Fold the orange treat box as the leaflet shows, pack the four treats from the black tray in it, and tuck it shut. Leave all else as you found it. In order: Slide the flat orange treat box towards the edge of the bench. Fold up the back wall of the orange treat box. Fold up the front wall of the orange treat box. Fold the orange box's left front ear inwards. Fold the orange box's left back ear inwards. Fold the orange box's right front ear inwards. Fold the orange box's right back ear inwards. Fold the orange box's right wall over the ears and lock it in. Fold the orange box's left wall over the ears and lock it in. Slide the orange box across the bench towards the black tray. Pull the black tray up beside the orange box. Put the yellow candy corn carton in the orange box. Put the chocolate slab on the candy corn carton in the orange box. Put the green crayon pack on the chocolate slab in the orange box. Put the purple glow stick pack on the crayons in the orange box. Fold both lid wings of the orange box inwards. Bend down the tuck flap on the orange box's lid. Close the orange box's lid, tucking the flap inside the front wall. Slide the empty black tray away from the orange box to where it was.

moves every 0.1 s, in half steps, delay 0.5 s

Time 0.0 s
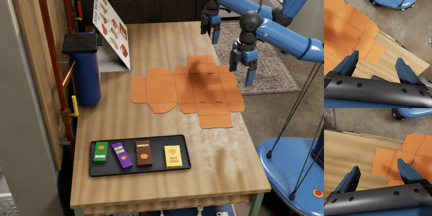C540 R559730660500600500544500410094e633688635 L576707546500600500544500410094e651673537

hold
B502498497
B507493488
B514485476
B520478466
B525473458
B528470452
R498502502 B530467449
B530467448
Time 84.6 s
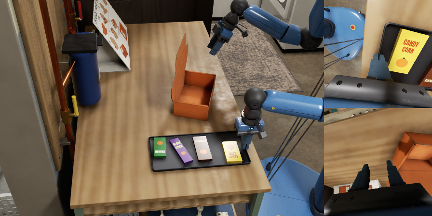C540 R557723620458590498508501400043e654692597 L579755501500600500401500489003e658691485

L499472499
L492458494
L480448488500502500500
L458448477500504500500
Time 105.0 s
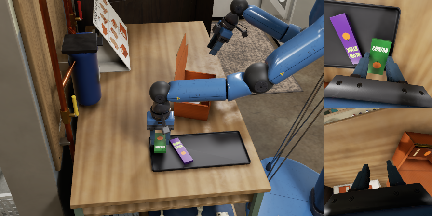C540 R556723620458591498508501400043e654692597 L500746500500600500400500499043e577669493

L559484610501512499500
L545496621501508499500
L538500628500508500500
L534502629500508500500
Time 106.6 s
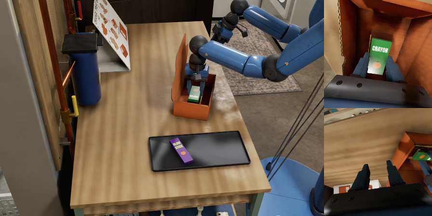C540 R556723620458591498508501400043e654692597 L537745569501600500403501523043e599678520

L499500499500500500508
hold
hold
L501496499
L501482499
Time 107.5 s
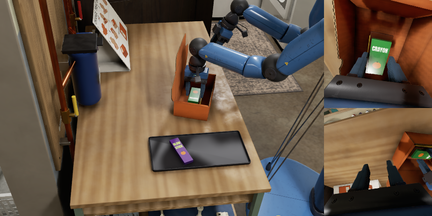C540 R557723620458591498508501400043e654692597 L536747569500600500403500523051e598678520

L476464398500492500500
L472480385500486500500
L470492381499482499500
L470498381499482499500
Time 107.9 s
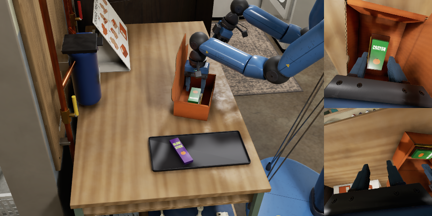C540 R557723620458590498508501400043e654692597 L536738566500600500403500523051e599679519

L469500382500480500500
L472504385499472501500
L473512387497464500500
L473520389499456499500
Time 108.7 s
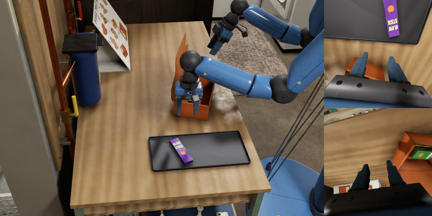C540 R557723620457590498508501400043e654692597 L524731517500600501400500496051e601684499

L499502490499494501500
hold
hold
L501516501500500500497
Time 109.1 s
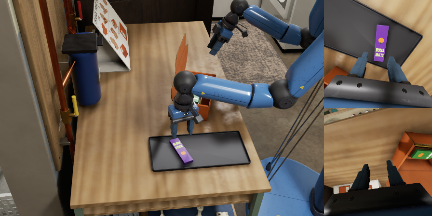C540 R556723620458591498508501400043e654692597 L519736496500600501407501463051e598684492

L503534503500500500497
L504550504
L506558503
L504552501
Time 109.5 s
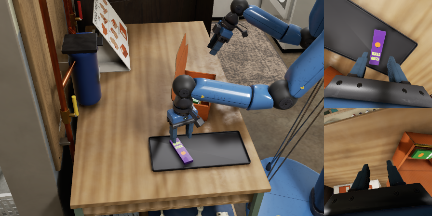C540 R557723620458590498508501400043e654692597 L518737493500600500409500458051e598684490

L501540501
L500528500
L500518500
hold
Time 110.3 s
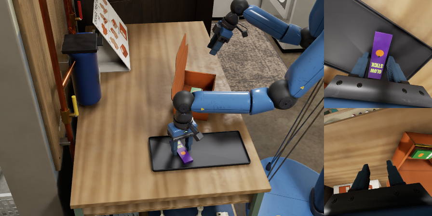C540 R557723620458591498508501400043e654692597 L519754494500600500409500458048e598684491

hold
hold
hold
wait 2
L500490500
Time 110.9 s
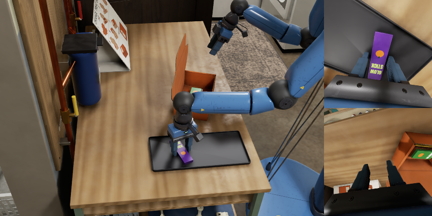C540 R557723620458591498508501400043e654692597 L519755494500600500409500458048e598684491

L500476500
L503458509500504500500
L505442523500510500500
L511436545500524500500
L519438577501540499500
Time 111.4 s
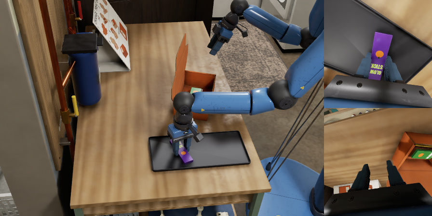C540 R557723620458591498508501400043e654692597 L519755494500600500409500458035e598684491

L523446598501548499500
L525454606500546500500
L527468611500538500500
L527486613501528499500
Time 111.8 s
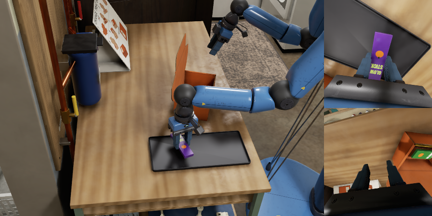C540 R556723620458591498508501400043e654692597 L519746496500600500408500461035e599684491

L527496616501522499500
L528500618500518500500
L528502618500518500500
L527504616501518499500
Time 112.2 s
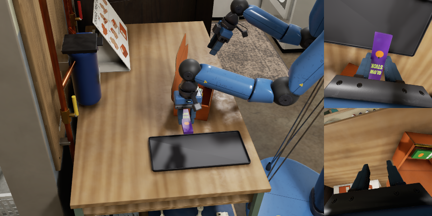C540 R557723620458591498508501400043e654692597 L524734516499600500400499493035e602685498

L526514604501514499500
L520532584501508501500
L513544560501504501500
L508548531
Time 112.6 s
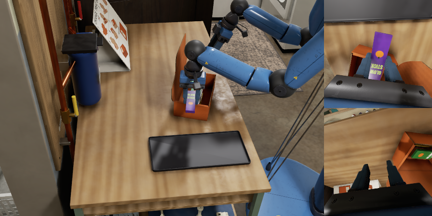C540 R556723620458591498508501400043e654692597 L530732542500600499401500512035e601683507

L503540511
L501528501
L499514499
hold
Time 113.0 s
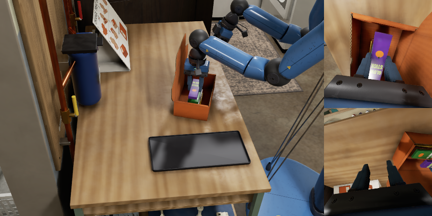C540 R557723620458591498508501400043e654692597 L536736565500600499403500523035e600679518

hold
hold
L501500499500500500510
hold
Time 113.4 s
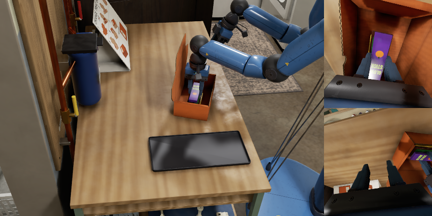C540 R556723620458591498508501400043e654692597 L537745570500600500403500523035e599678520

hold
hold
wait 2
R499498499500498500500 L500496500
R493492496499486501500 L500480500
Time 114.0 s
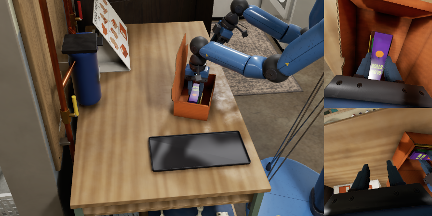C540 R557723620458591498508501400043e654692597 L537745569500600500403500523035e599678520

R485482493497474500500 L500462497
R473472490497458500500 L497444486504500499500
R466466485496444501500 L493432467506500497500
R463464483494440503500 L487434440510500496500
R463462483497440503500 L481440418517500495500
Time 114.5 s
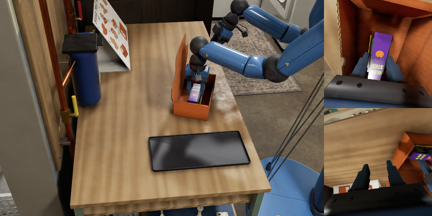C540 R556723620458590498508501400043e654692597 L537745569500600500403500523045e599678520

R463462483497440503500 L474442408523500495500
R462462484496438501500 L469440408525502498500
R458464488496440501500 L459436417530502502500
R453472492496442501500 L449434427534502503500
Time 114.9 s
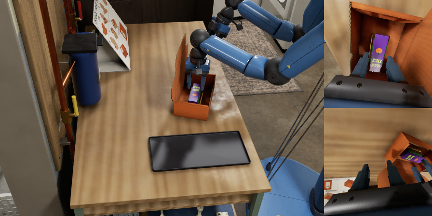C540 R551718618460590482539499408043e645690601 L536733566501600502403500523045e600680517

R443490502496448501500 L440440438534502500500
R439506506496458501500 L434454452530502493500
R455520488499476501500 L434478478521502485500
R475532469501490501500 L439502503513500479500
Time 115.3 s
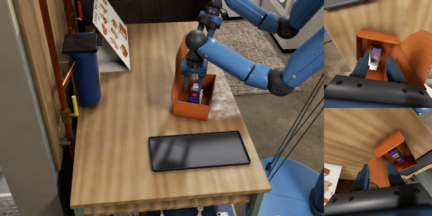C540 R543710614472589463576498436043e629684608 L531720547503598519403499524045e600683505

R488532467 L469522525504500484500
R496522476 L498530538500500494500
R500510486 L511528537
L510520527
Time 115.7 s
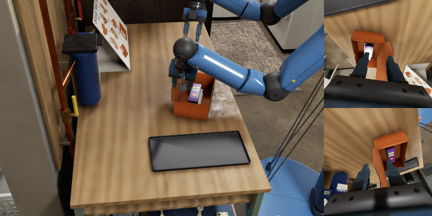C540 R531707614488587452596497471043e611672614 L518707533504590543403493524045e590679496

L505512514
R500500500
hold
hold
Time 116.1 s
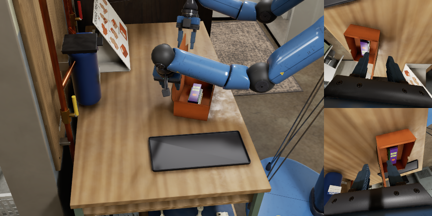C540 R526713607490587452597497475043e608670611 L510711537515586548403503525045e580671498

R500498500500500500460 L500498500500500500460
R501498501500500500460 L500498500500500500460
R501500501500500500460 L500498500500500500460
hold
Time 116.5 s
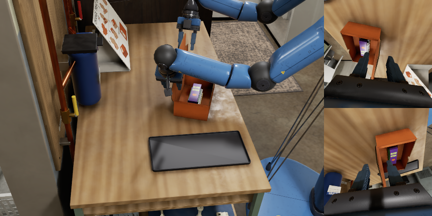C540 R527714607490587452597497475043e609671611 L511714541514587548403503524045e581672499

R500500500500500500466 L500500500500500500463
hold
hold
hold
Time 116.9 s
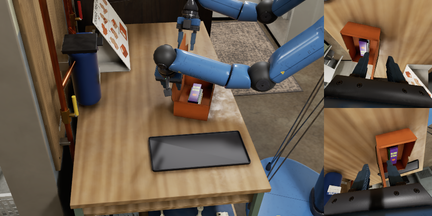C540 R527714607490587452597497475043e608670611 L511714541514587548403503524045e581672499

hold
hold
R501498499499502501500 L501498501501498501500
R503498497500510503500 L506498500501488501500
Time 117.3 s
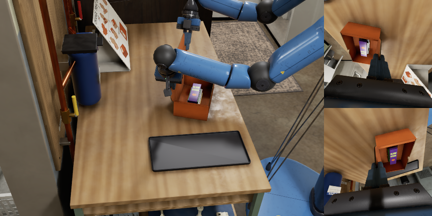C540 R527714607490587452597497475002e608670611 L511714541514587548403503524003e581672499

R507498496500522503500 L510498499503476503500
R516498493500536506500 L517498500503462506500
R519500490501546507500 L521498502503452506500
R520500489498550507500 L524500502503446506500
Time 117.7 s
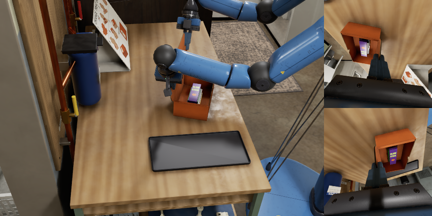C540 R527714607490587452597497475002e608670611 L511714541514587548403503524002e581672499

R519500488498550507500 L523500503504446504500
R516502485498552507500 L518502504504446504500
R513502485497552506500 L517502509504446504500
R512502483497552506500 L517502509506446503500
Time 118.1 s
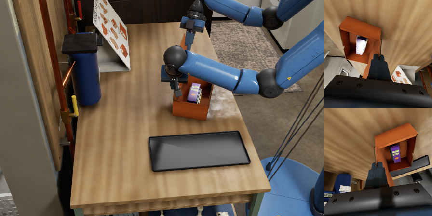C540 R529714606477587456589501455002e615676609 L513714541500587550400499501002e588678498

R512502483497554506500 L517502509506448503500
R512504483496554507500 L518502510506448503500
R509504483496552507500 L517502512507446504500
R506504483496552507500 L514502511507446504500
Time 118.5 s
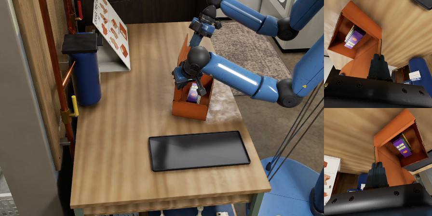C540 R533714604457585469564505424002e630685603 L518714541476585547408496460002e605686496

R506504483494552508500 L513502513508448503500
R509506483494550511500 L513504513510452507500
R510508485496546515500 L515506510511454511500
R519514485498534527500 L524514505514466523500
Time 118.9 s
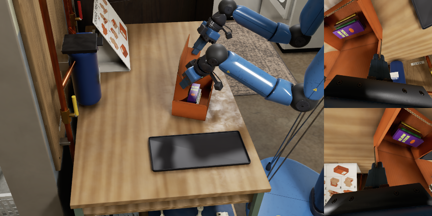C540 R535714600444582488528505404002e642690597 L521714543455582536433495426002e618690496

R527522488504522538500 L530520499515478536500
R533528491506512547500 L533526493515488544500
R534532495509506550500 L534528492512494547500
R527530496508502543500 L527528493509498541500
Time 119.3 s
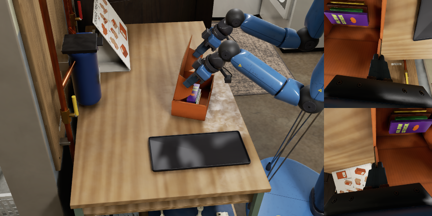C540 R536715597437577509487502401002e649691593 L524715545440577520467498406002e625692496

R518528499507500533500 L517526495508498531500
R513526499508502528500 L510524496508498528500
R513526499507502527500 L510524496507498527500
R513524499505500526500 L510522496505500526500
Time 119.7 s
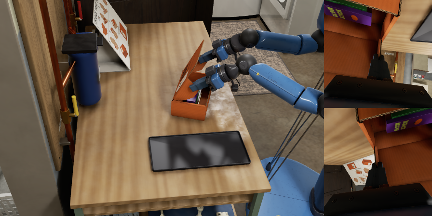C540 R542720594419554522473498404002e666693593 L530720545418554517481502402002e640693488

R511522500504500524500 L510520496505500523500
R511522500505500523500 L510518496505498523500
R508518500504500518500 L507514499505498520500
R506512500501502513500 L503508500504500513500
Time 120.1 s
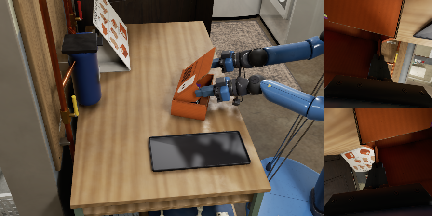C540 R546725593408530525473497404002e676692595 L534725544406530519481504402002e647692481

R503506500500502506500 L500502500
L500500500
hold
hold
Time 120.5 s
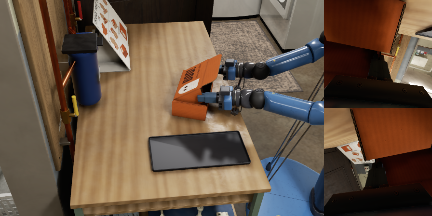C540 R548730593404511525475497403002e676692596 L537730544403512520480504402002e647692480

R500502500500500500540 L500498500500500500514
R500502500500500500540
R501500501500500500540
R501500501500500500540
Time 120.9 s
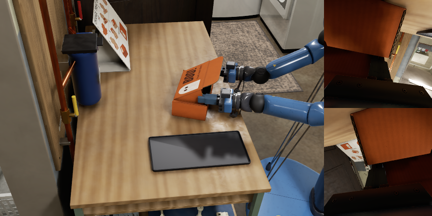C540 R548731593404507526474496404002e675692596 L537731544402508520480505402002e646692481

R500500500500500500540
R499500501500500500540
R499500501500500500539
hold
R500498500
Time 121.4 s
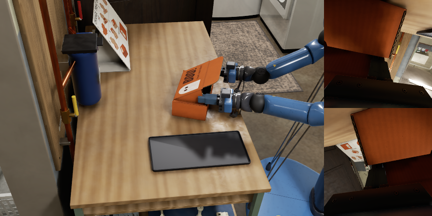C540 R548731592404508525474496403002e675692596 L537731544402508520480505402009e646692481

hold
R507498499 L506498500
R520496495 L521496496
R535490491503498500500 L534492489500500497500
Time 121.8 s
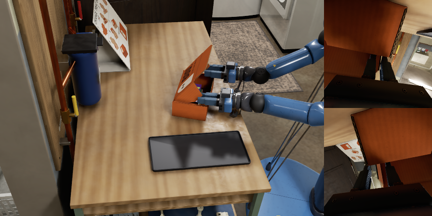C540 R548731593404508525474496403042e675692595 L537731544402508520480505402016e646692481

R551480481507496496500 L543486478502504490500
R555474477511492492500 L540484469502506484500
R538478482513492490500 L523488472502506482500
R517484489511492492500 L505494479502506484500
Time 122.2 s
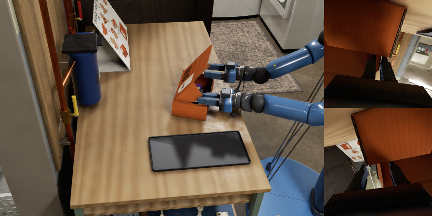C540 R549731592404508525474496403054e676692596 L537731544402508520480505402016e646692481

R507488490509492492500 L496496484502506484500
R507488490510494490500 L496496484502504484500
R510486490511494492500 L497496483500504486500
R510486490510492493500 L499494482500506486500
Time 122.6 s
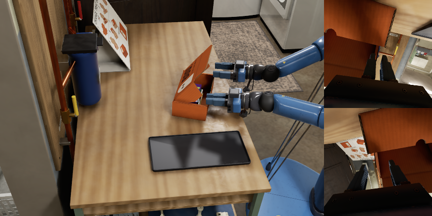C540 R559727589403510523478502403054e686691600 L546728539404515523478507403016e654690472

R511486489510492493500 L499494482502506484500
R513486490511494492500 L497494483503504486500
R507486490511494492500 L495496483502504484500
R504486490511492489500 L492496486500506483500
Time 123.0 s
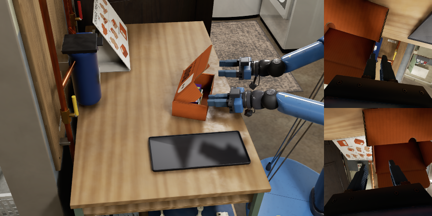C540 R562724586403515518483511402054e690689602 L546727535407526527475511404016e660688471

R504486490511492489500 L489496489502508482500
R504484490513492490500 L490496487503508483500
R504484490513492490500 L492496489503506483500
R506484489513492490500 L492496489502506482500
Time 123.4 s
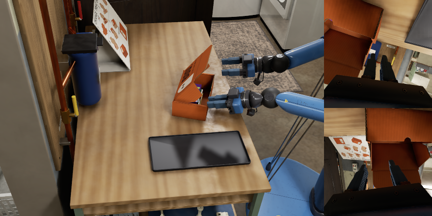C540 R565721584403520514490520403054e693688604 L545726531412536531473515405016e664688473

R504486487513490490500 L489496489502508482500
R500480486519486485500 L470502495502510473500
R496470479529482478500 L446506505502514462500
R493466473533480474500 L431508509503516455500
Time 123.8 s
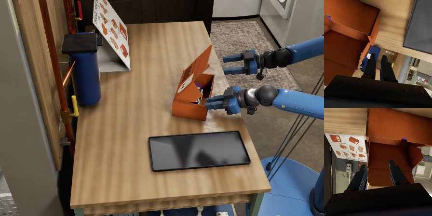C540 R566718582404526511497530405054e695687605 L543725528419547535471520407016e665688478

R490464470536476471500 L421512513506516449500
R492460469537474469500 L412512516506518446500
R493460470536476471500 L418508516503518449500
R493464473533478474500 L429508516503516455500
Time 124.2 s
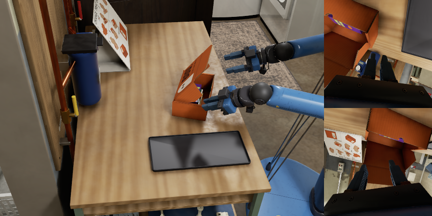C540 R567714579406534507508540409054e695687605 L540725526430558541469527409016e659690484

R495468474531478475500 L436508518503514458500
R485468470533478474500 L450514532503512463500
R469468466534478472500 L470522552503510469500
R458470463534478472500 L484530566502510473500
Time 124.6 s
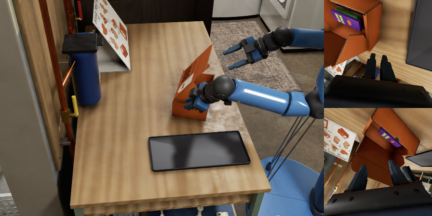C540 R565705573415552503534558426054e687690602 L522727529461577551470542414016e624692490

R447476463533480474500 L495534575502508479500
R438484465529482475500 L506538578500506483500
R442508478520486483500 L519536568
R453530495510492493500 L526530555500500497500
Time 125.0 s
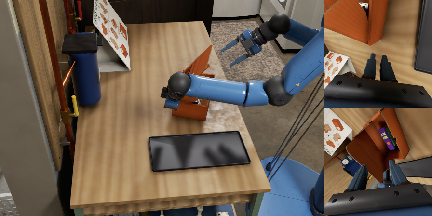C540 R563698566426568504557565450054e671693596 L508729534494582557476554419016e591680493

R470536504503498497500 L528522540
R480528505 L521512527500500500500
R490516501 L511508514
R497506500
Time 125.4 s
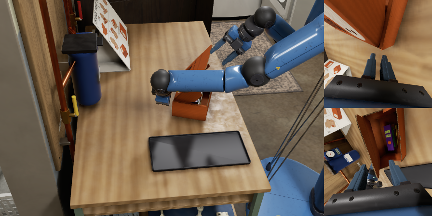C540 R551693558440579512576561476054e646690582 L506737550512581558481559421016e574666501

hold
hold
R501498501500500500460
R501498501500500500460
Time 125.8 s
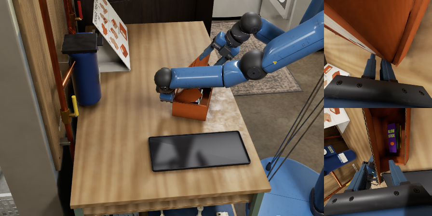C540 R543699558443581514579558482054e640689581 L511742560513581557482559421016e575666506

R500498500499500501460
hold
hold
R500500500500500500460
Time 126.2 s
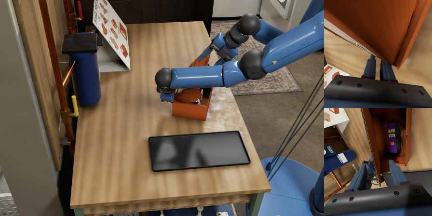C540 R543700558443581514579558482054e641689581 L511742560513581558482559421016e575666506

hold
hold
hold
hold
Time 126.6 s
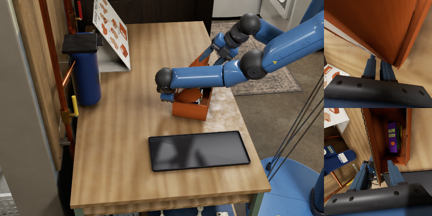C540 R543700558443581513579559481041e641689581 L511742560513581558482559421016e575666506

R501500499501500501500
R504504499504500513500
R506508497507500524500
R509512497511500540500
